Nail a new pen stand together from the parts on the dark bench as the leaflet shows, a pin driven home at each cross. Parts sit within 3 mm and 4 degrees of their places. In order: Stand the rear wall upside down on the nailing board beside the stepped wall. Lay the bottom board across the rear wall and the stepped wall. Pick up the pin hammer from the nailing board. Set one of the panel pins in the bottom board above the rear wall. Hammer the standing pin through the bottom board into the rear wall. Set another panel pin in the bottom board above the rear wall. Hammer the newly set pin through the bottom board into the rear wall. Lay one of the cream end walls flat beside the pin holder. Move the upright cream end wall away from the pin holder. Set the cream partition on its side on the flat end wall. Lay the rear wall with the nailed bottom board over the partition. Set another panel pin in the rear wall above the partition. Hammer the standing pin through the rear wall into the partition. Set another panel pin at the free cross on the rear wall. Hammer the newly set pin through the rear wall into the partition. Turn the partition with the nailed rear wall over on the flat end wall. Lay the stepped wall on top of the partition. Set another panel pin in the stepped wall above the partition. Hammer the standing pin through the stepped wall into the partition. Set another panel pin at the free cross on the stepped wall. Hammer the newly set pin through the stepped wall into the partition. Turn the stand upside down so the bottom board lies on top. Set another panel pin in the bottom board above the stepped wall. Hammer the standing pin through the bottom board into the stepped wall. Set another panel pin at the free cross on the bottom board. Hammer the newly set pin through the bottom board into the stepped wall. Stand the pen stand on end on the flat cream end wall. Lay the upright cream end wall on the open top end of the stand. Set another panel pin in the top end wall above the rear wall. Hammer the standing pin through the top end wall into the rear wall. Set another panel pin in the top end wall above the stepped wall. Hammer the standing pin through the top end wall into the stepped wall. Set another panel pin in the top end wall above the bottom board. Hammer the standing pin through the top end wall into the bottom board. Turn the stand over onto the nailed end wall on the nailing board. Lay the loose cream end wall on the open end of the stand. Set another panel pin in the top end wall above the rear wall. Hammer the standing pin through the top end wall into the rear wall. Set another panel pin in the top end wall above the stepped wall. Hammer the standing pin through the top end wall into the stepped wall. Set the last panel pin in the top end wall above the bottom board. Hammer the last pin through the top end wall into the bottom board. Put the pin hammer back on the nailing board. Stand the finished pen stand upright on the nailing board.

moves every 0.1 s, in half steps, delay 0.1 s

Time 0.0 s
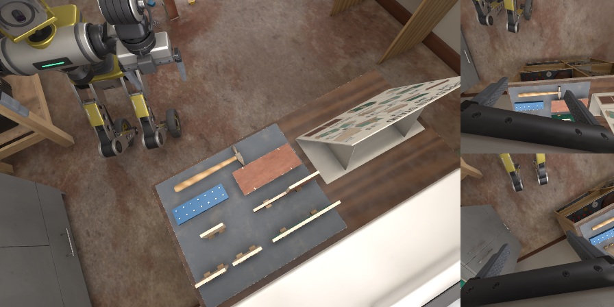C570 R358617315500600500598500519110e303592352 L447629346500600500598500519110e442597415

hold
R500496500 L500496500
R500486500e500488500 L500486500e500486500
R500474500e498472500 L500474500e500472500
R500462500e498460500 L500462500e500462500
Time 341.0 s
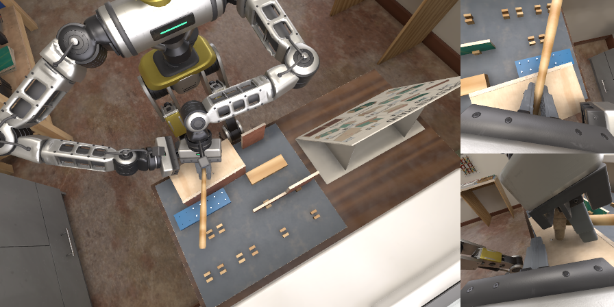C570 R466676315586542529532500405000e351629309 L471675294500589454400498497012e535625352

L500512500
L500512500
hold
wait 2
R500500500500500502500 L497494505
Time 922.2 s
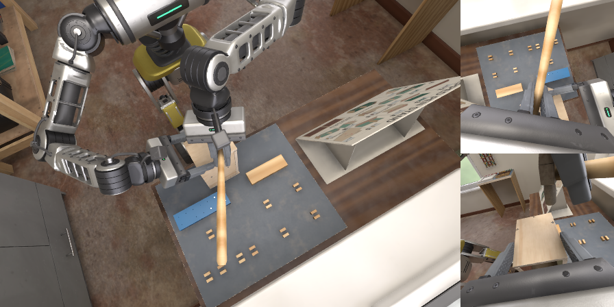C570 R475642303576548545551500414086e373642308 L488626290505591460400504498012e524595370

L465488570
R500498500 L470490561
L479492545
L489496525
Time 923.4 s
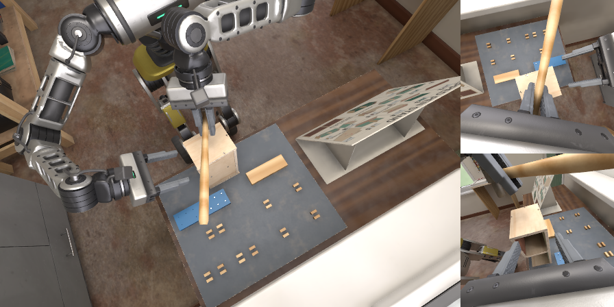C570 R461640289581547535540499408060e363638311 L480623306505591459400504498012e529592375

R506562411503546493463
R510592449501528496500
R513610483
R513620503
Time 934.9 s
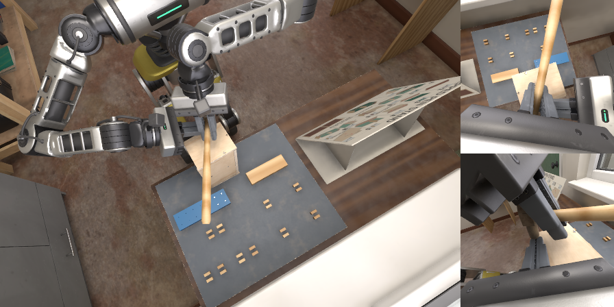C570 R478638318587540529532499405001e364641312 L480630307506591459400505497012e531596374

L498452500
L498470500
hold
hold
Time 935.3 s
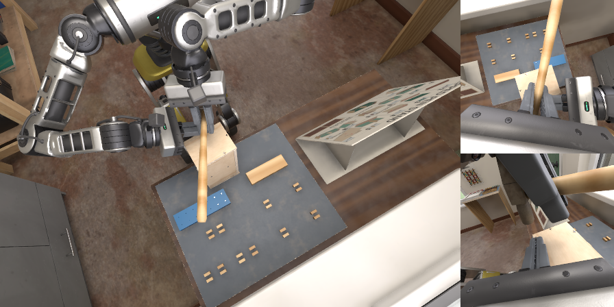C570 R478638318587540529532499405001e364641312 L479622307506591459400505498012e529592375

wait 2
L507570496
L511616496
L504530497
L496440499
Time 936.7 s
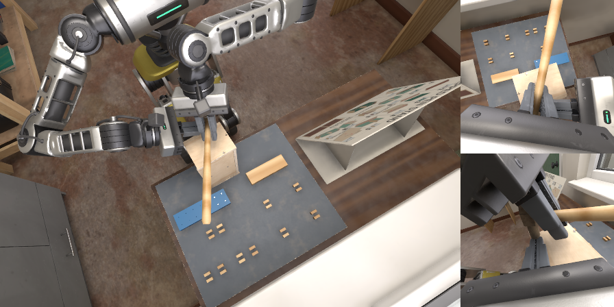C570 R478638318587541529532499405001e364641312 L480632307505591459400505498012e531597375

L493438495
L498494502
L504540499
L504544497
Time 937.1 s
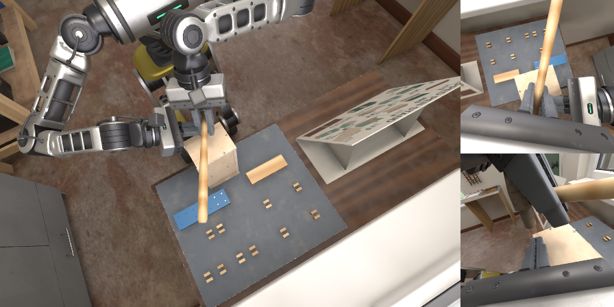C570 R478638318587540529532499405001e364641312 L479626307506591459400506498012e530593375

L500532500500502500500
L502522500
L502512500
hold
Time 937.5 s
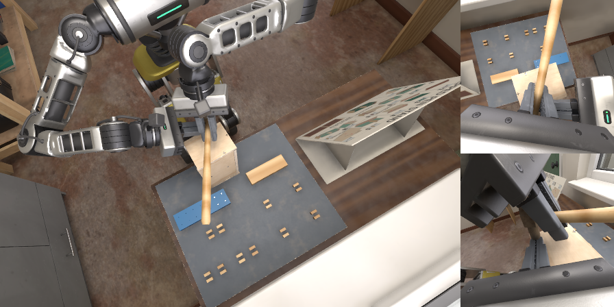C570 R478638318587540529532499405001e364641312 L480632307505591459400505498012e531597374

hold
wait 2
L500488500
L500466500
L498448500
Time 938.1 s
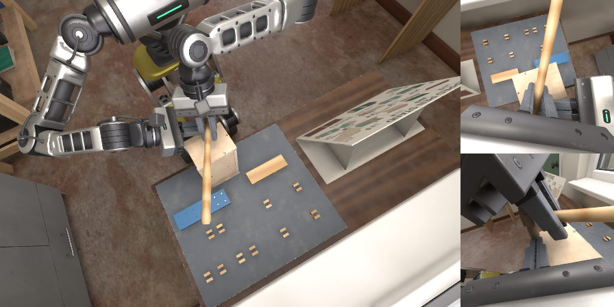C570 R478638318587540529532499405001e364641312 L480631307506591459400505498012e531596374

L498450502
L498470500
hold
hold
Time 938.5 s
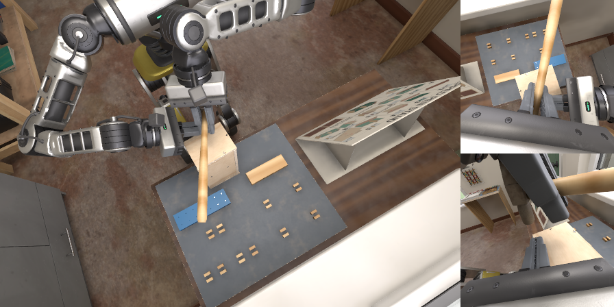C570 R478638318587540529532499405001e364641311 L479623307506591459400505498012e529592375

hold
R500504500
R500502500500500502512
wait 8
R500500500
R496496501500500500540
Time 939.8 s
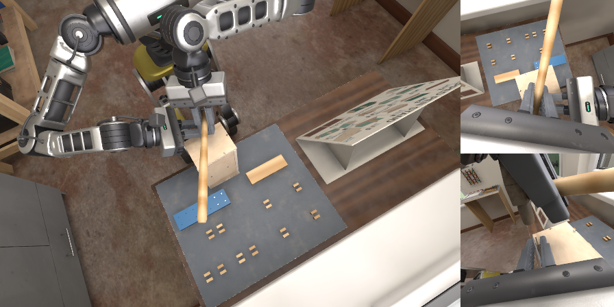C570 R478638318587541529532500405013e364641311 L479623307506591459400505498012e529592375

R484494493500498500540 L500498500
R474494481498496502540
R480494461497486507540
R493494446496474509536
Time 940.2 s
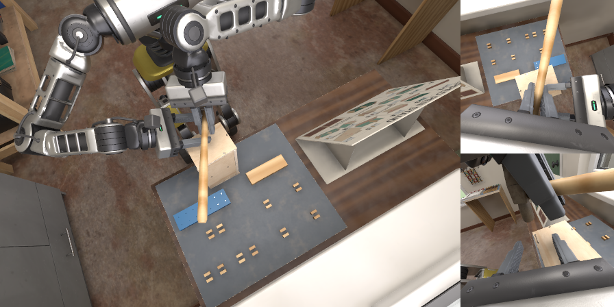C570 R475637316586542530533499406070e362639312 L479623307506591459400505498012e529592375

R499494445496472509500
R499494455496476509500
R499496474497486505500
hold
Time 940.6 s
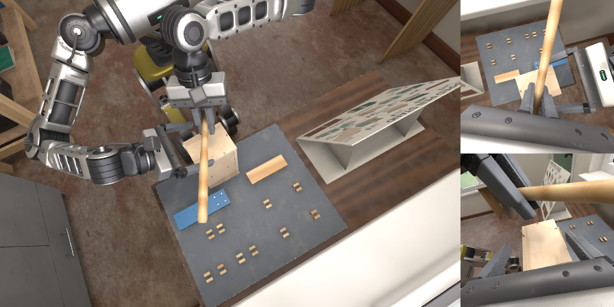C570 R474636305576548543550499413106e372639307 L480623307506591459400505498012e529592375

R502512502
R503522504
R505528503
R504524501
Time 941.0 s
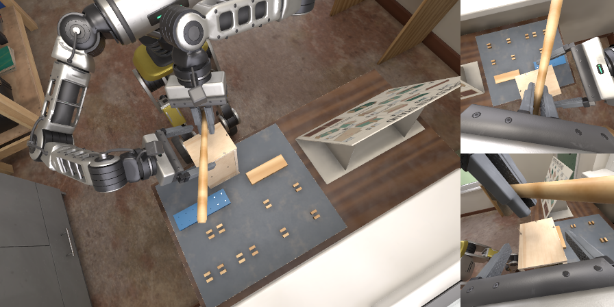C570 R475638304575548545552499414106e373640307 L479623307506591459400505498012e529592375

R502512502
R500504500
hold
R500500500500500500484
hold
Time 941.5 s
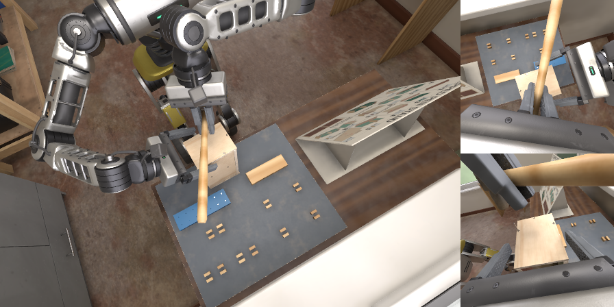C570 R475641304575548545551499414106e373641307 L479623307506591459400505498012e529592375

R500500500
hold
R500500500500500500488
hold
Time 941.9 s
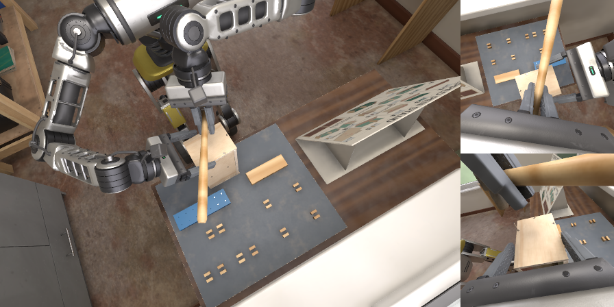C570 R475641304575548545551499414090e373641307 L479623307506591459400505498012e529592375

hold
hold
hold
R500502500
R500506500
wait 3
L502568498500500498500
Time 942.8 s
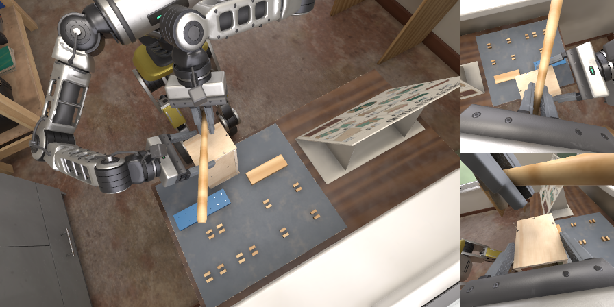C570 R475641304575548545551499414086e373641307 L479623307506591459400505498012e529592375

L504612497497498496500
L498526500
L494438501500500498500
L498492492
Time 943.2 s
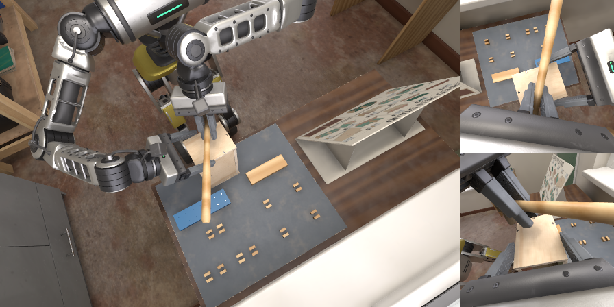C570 R475641304575548545551499414086e373641308 L479630307507591459400507497012e530596374

L504578499
R502506500500500502500 L504518499
L496428501
L499492494
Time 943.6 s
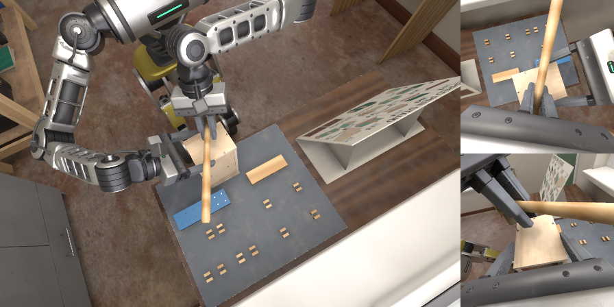C570 R475641304575548545551499414086e373641308 L479629307507591459400507498012e530596374

L504592501
L504526499
L496422501
L498490492
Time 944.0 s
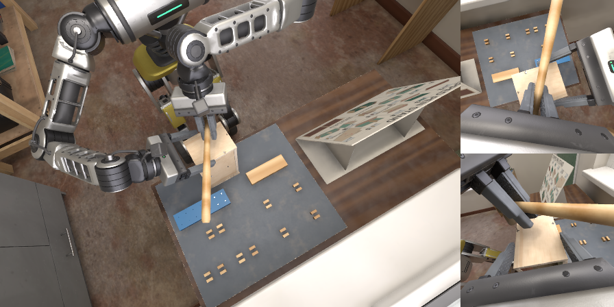C570 R475641304575548545551500414086e373641308 L479630307507591459400507498012e530596374

L506600501
L506534499
L496406501
L491392494
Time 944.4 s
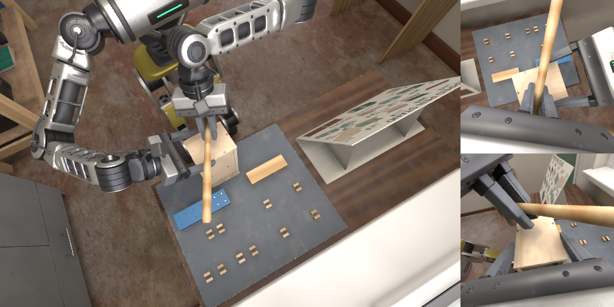C570 R475641304575548545551500414086e373641308 L480630307507591459400507498012e531596374

L493446506
R500506500
hold
L500498500
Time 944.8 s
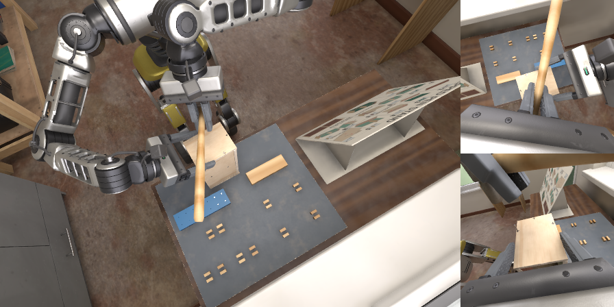C570 R475641304575548545551500414086e373642308 L479619307507591458400507498012e528589375

hold
hold
L500494498
L500486498500500498500
L498486500
